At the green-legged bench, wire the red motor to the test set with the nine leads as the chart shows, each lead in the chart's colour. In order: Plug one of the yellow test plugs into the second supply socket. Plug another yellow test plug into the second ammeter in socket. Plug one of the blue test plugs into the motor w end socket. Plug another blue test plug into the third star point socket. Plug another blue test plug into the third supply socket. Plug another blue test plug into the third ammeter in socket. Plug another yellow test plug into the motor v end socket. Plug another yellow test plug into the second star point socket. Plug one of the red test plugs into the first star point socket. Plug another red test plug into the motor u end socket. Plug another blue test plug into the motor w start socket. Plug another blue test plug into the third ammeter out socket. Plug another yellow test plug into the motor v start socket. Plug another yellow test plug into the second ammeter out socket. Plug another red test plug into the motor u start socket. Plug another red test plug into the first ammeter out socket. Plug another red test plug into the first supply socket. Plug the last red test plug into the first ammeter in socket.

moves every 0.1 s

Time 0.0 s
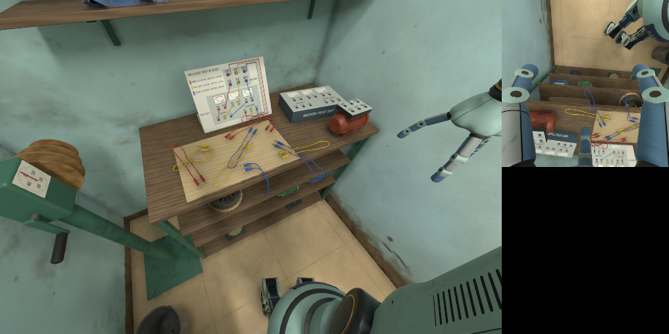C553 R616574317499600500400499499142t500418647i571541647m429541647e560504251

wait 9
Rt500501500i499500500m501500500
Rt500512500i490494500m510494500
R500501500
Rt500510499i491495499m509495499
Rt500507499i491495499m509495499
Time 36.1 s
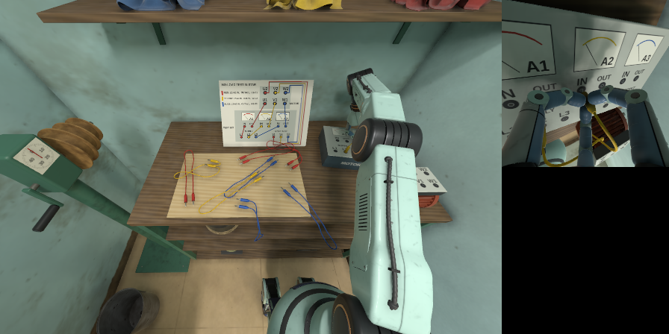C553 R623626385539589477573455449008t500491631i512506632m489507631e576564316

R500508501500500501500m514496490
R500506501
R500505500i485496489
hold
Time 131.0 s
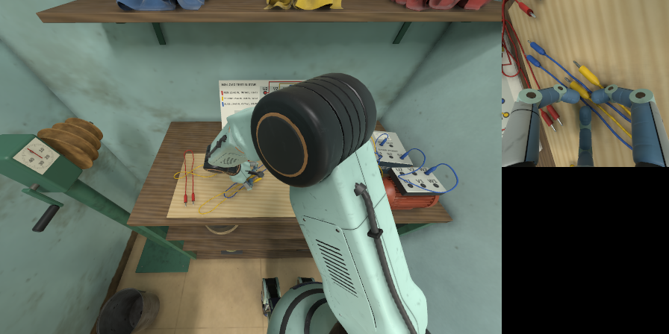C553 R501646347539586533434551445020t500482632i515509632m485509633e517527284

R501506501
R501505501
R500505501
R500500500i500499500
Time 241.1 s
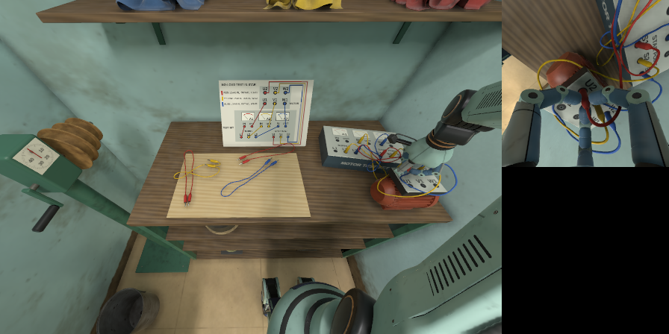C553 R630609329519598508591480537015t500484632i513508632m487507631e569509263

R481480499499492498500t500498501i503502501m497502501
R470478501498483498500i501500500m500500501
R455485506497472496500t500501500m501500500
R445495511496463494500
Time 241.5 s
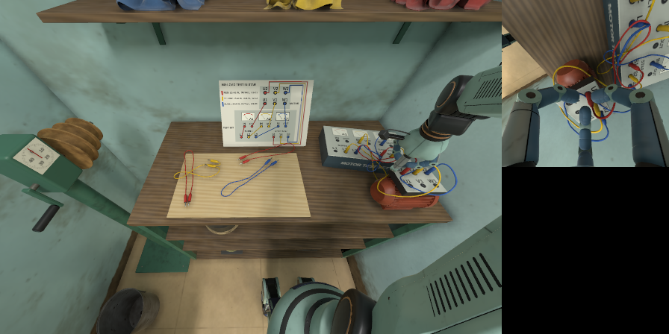C553 R617601330521597511577477560020t500482633i516509633m484509633e561505256

R443504513494458493500
R445510515494455492500
R447513515493454492500
R451514514493455491500
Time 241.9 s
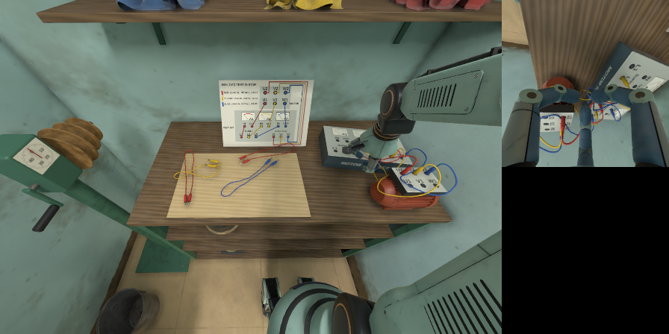C553 R593605336524596517520478596020t500482633i516509633m485509633e556504252

R452515514493454490500
R454515514493455489500
R454514514492455489500
R454514513492455488500
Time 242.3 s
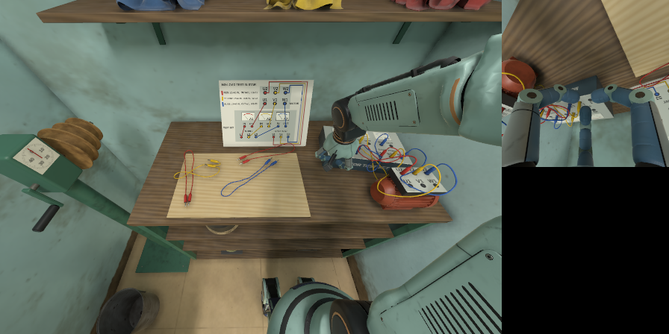C553 R575610342526594523458490590020t500483633i516509633m485509633e553504255

R455514513492456487500
R454514513491456486500
R454514514491457486500
R452515514491456485500
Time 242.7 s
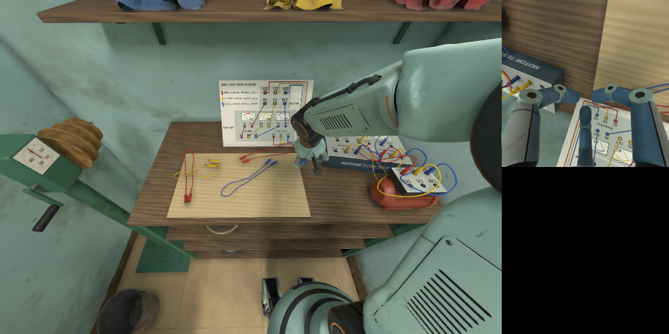C553 R555616348528592528411514543020t500483633i516509633m485509633e549507263

R451516514491457484500
R450516515491458483500
R448520516490459483500
R448524516490461483500
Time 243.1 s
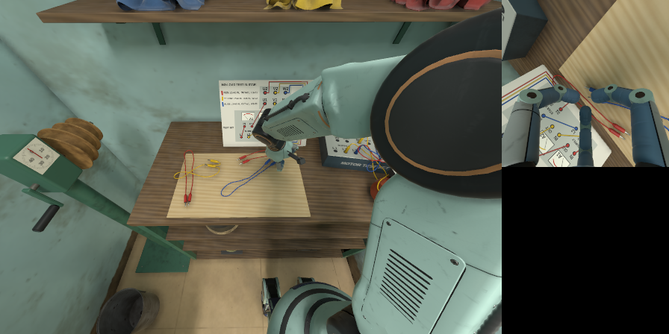C553 R530625356531588535415542470020t500483633i516509633m485509633e539513274

R457527515492467486500
R468528513494475489500
R482526509497484493500
R493521505499492497500
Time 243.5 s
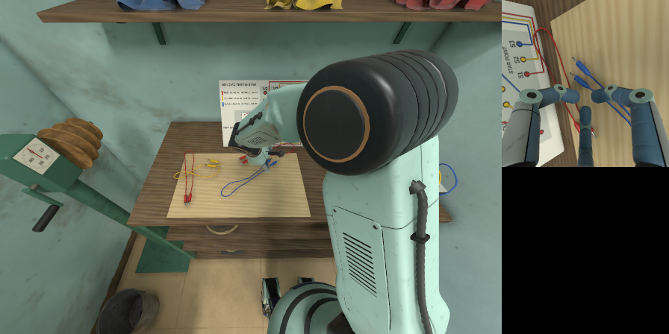C553 R516635361533587538440550437020t500483633i516509633m485509633e529522284

R498512502499496499500
R500503501500499500500
hold
hold
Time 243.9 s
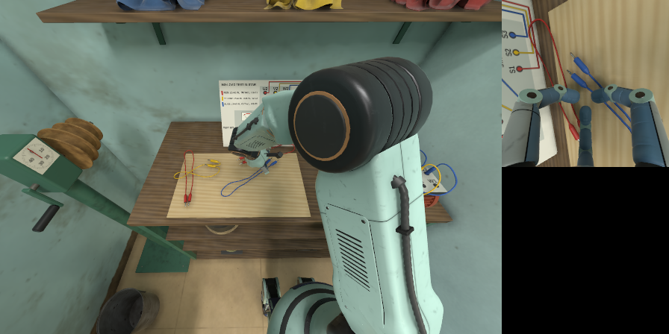C553 R515639362532586539445551434020t500483633i516509633m485509633e528524286

R500501500
R501502501
R502504502500501500500
R502504503
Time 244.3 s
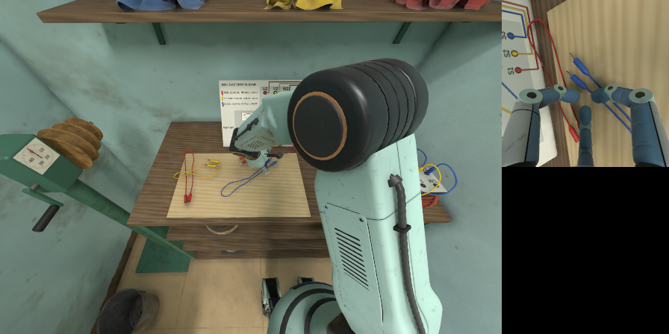C553 R515640362533586539444551434020t500483633i516509633m485509633e527524286

R502504503500501500500
R503504503
R503504502500501500500
R502504502
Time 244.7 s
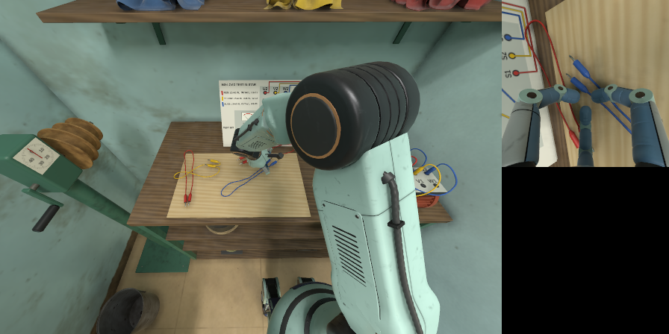C553 R516642363533586538443551435020t500483633i516509633m485509633e527526288

R502505503501501500500
R503505503501501500500
R503504503500501500500
R502504502500501500500
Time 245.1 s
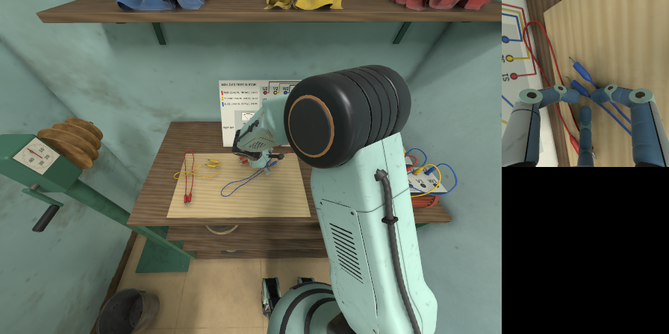C553 R517644365534586538442551436020t500483633i516509633m485509633e527527289

R501505501
R501506501
R501506501
R501506501
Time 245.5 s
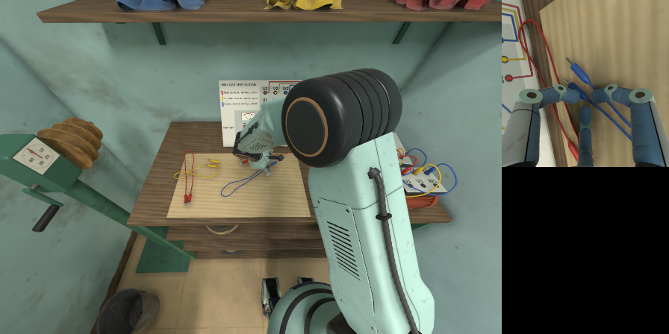C553 R518646365534586538442551437020t500483633i516509633m485509633e527528291

R500505500
R500505500
R500499501
Ri499502502
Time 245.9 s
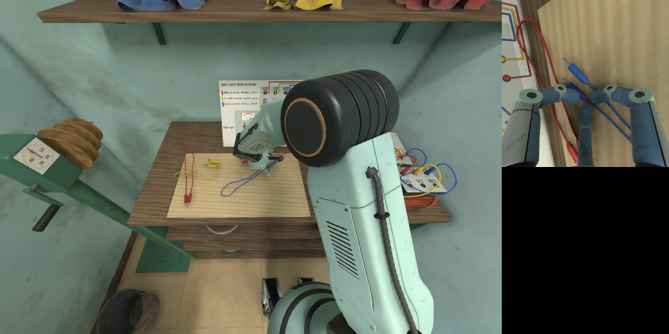C553 R518647366534586538442551436019t500483633i515508632m485509632e527529291

hold
hold
hold
hold
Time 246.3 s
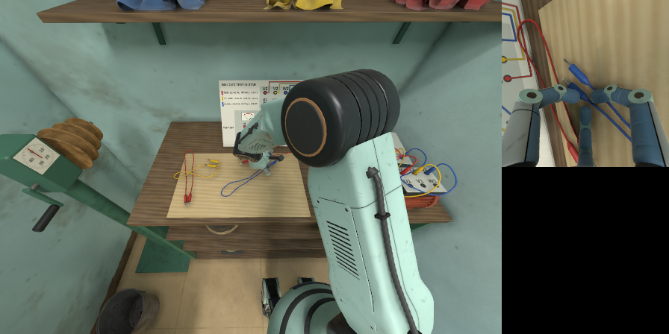C553 R518647366534586538442551436019t500483633i515509633m485509632e527529291

R503500504i500501500
R506500507
R508500509
R508500509
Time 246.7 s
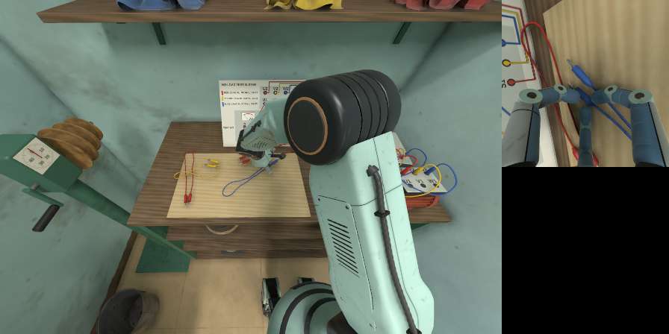C553 R520647368534586538442551437019t500483633i514510633m485509632e528529292

R505502505i501499500
R502503501
hold
Ri502499501
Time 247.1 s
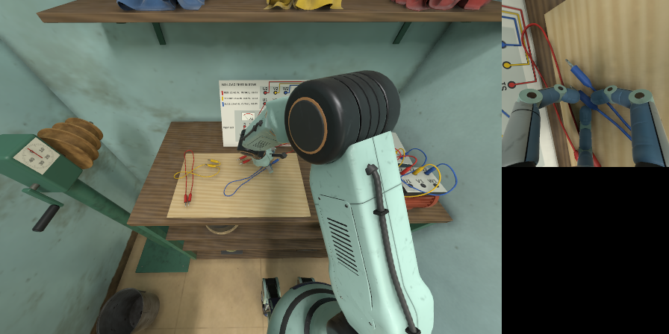C553 R521647369534586538442551437019t500483633i514509632m485509632e528530293

hold
R500501501
Ri503499502
Rt500505500i497497501m504497500
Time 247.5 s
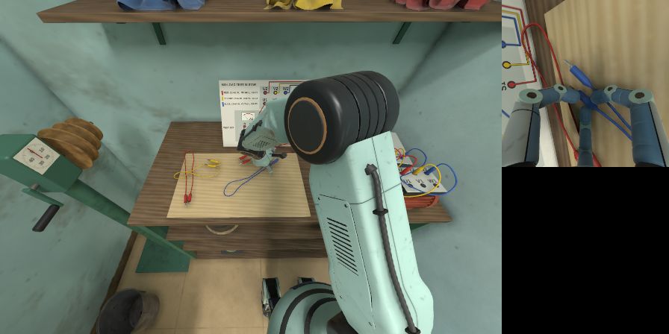C553 R521647369534586538442551437019t500483633i515509632m485509632e528530293

R501502501500500499500
Rt500505499i496497500m504497500
Rt500499500i496497500m500501500
Rt500500499i499500500m501500500
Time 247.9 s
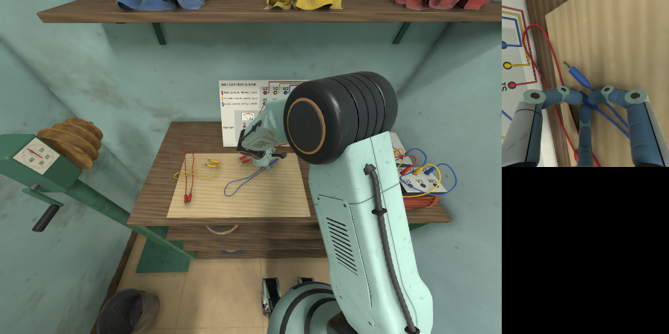C553 R521647369535586538442552437012t500486632i512506633m487507633e528530293

Rt500502498i497498497m504498497
Rt500504499i496498497m506497497
Rt500504499i495497497
Rt500503499i494497496m507497496
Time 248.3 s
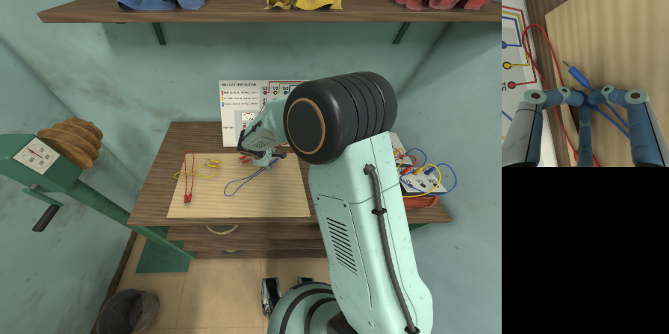C553 R521648369535586538442552437010t500488631i512506632m488506633e528530293

Rt500503499i493497496m507496495
R500499500t500503499i492496495m508496495
R500496500t500503499i491496494m509496494
R500490501t500503499i491496494m509496494
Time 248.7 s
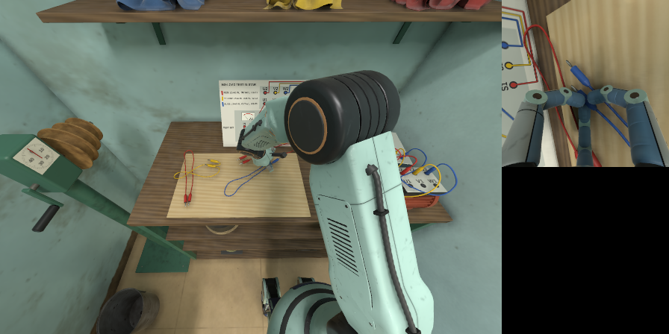C553 R521646369535586538442551436008t500491630i512505632m488505633e528530293

R500483500
R500478500t500500501i493498496m507498496
R500478500
R500484500
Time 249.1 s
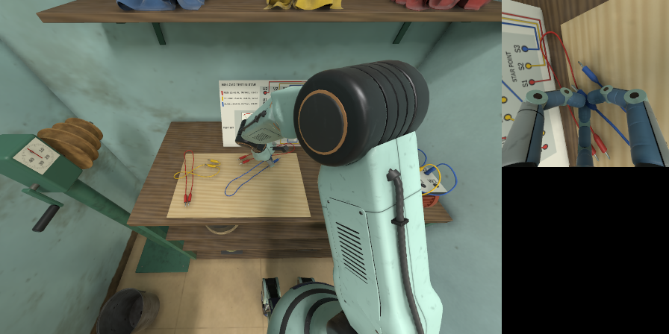C553 R521637369535586538442551437007t500491630i512505633m488505633e530525289

R500493500
hold
hold
R500492500
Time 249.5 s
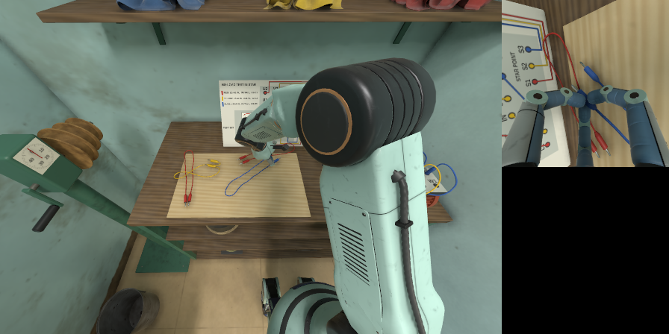C553 R521636369535586538442551436007t500491630i512505633m488505633e530525288

R500483500
R500472500500503503500
R501462500500508506500
R504451499500513509500
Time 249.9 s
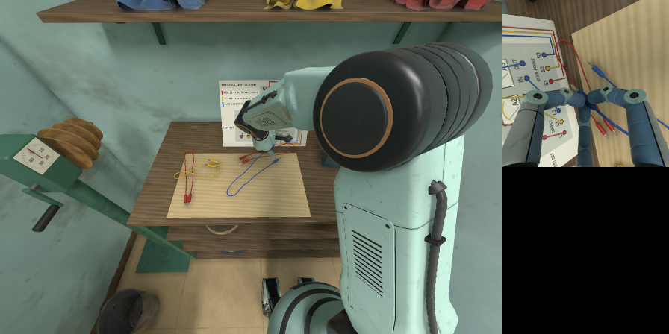C553 R522622369532588536434548442007t500491630i512505633m488505633e533520283

R506444499501517511500
R508440498501520513500t500501500i493497495m508497495
R510439497500522514500i492497494m509497494
R515441495499524513500t500502499i491496494m509496494
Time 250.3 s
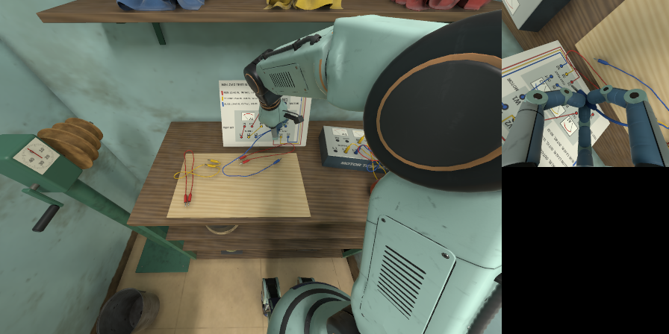C553 R525596368524593528412533467007t500491630i512505633m488505633e540513274

R520444494499525513500
R527448491499527513500
R535454488499529512500
R545466484499530511500
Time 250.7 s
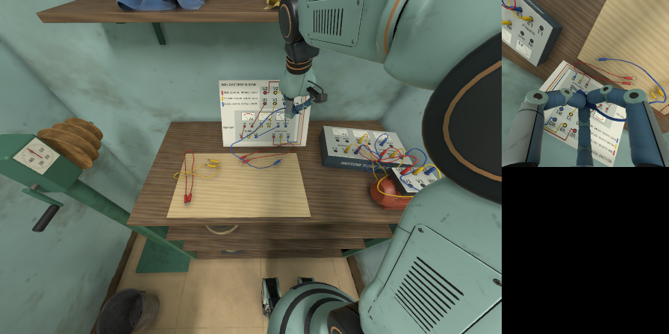C553 R538574363515597519401514506007t500492629i512505633m488505633e547509267

R553480481499530509500t500501500
R556493480500531508500
R557502479501533507500
R557507479502533506500i491498494m509497494
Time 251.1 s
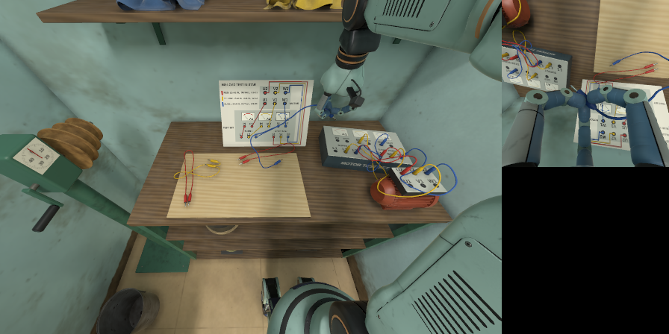C553 R562572353510598514415502552007t500492629i512505633m488505633e553506259

R557509479503533505500i490497493m510497493
R555509479504532504500
R555510479505532502500
R556509478507531501500
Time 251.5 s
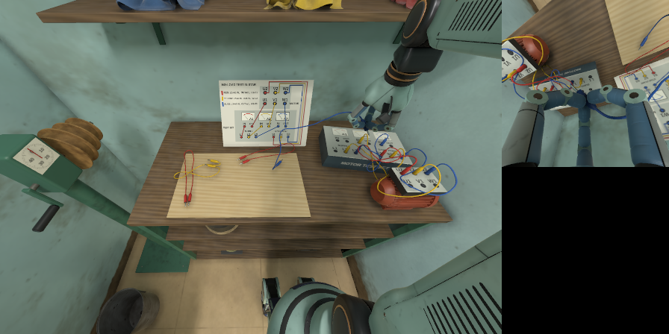C553 R587576344511598516450492586007t500492629i512505633m488505633e556504252

R555509478508530501500
R555509478509530501500
R556510478511530501500
R556510478513529501500
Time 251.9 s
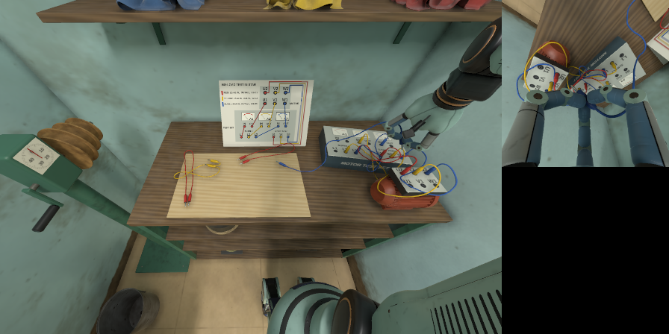C553 R609580336516596523488479597007t500492629i512505633m488505633e556503247

R555510478513527501500
R556512478513525501500
R556515479514524501500
R554521479514522502500
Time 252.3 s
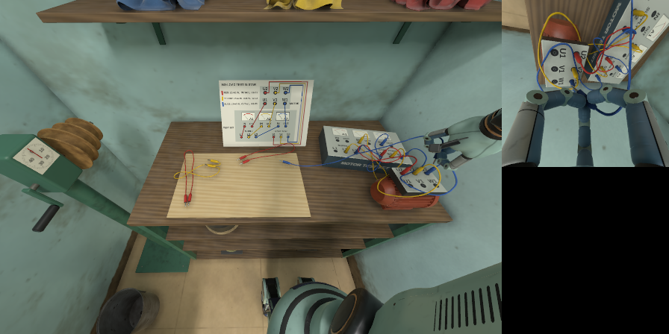C553 R636586325525590536531457585007t500492629i512505633m488505633e558503247

R549525481513520502500
R539530485511516502500
R527532490509512501500
R516529494506508500500
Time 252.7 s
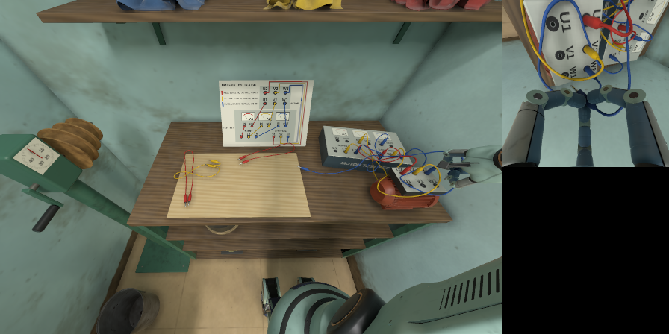C553 R652599320531585543550447568007t500492629i512505633m488505633e566504251

R506523497503504500500
R501514499501502500500t500499502i491498494m509497494
Rt500500501i493498495m507497495
hold
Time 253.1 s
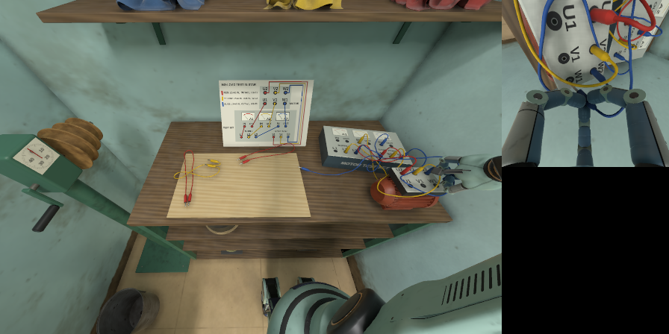C553 R653603319532584544552446566007t500491629i512505633m488505633e569505253

hold
hold
R500503500
R499505501
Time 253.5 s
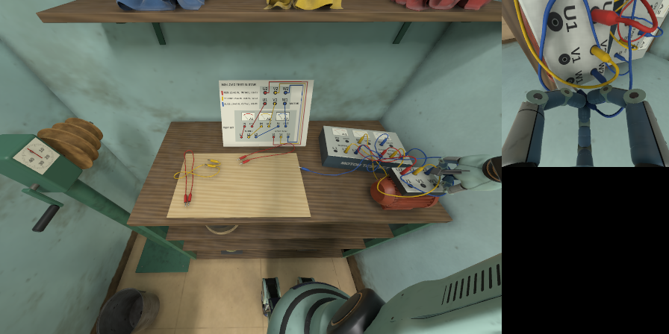C553 R653604319532584544552446566007t500491629i512505633m488505633e569505253

R499506501
R499505501
R500505500
R500505500
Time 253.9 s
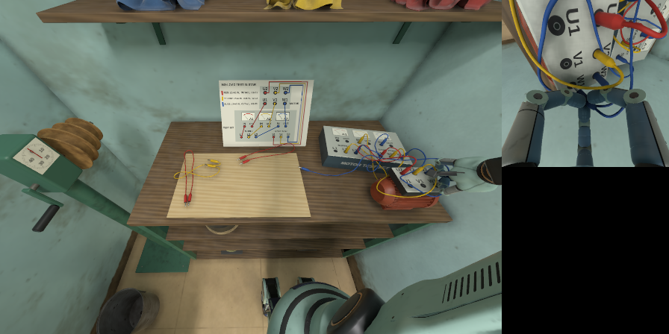C553 R652606319532584544552446566007t500491629i512505633m488505633e570506254

hold
hold
R500500500
hold
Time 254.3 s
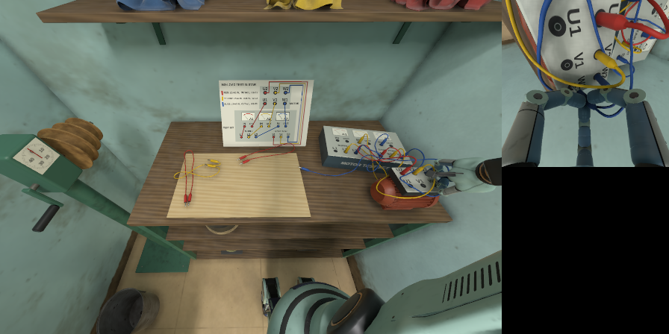C553 R652607319532584544552446566007t500491629i512505633m488505633e570506254

hold
R499500499t500502500i490497494m510496494
R498500497i490496493m511496493
R497500495t500503499
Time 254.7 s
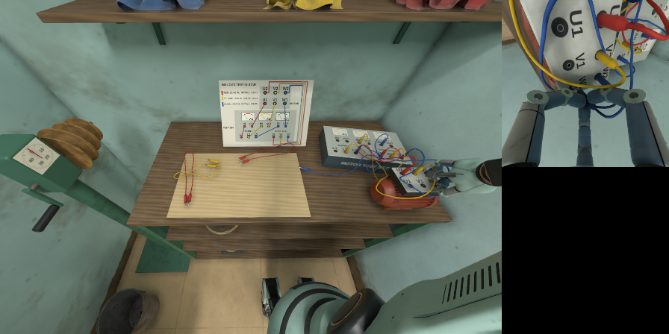C553 R652607319532584544552446566007t500492629i512505633m488505633e570506254

R497500495i489496493
R497501496t500503499i488495492m512495492
R499503497m511495492
R500505499t500503499m512494492
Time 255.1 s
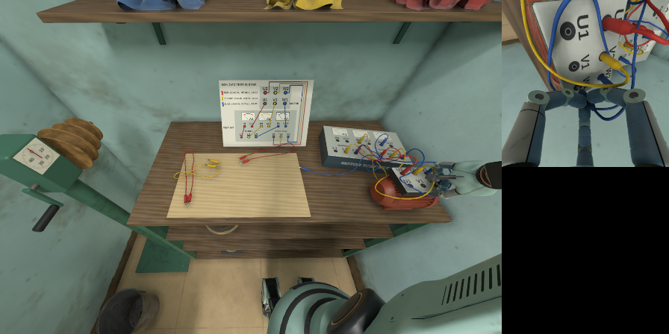C553 R651607317532584544552445566006t500493629i512504633m488505633e569505253

R500507500500500500500t500504498i486495490m514494490
R500508500t500504498i485494490m515493489
R500507500t500504498i485494489
hold
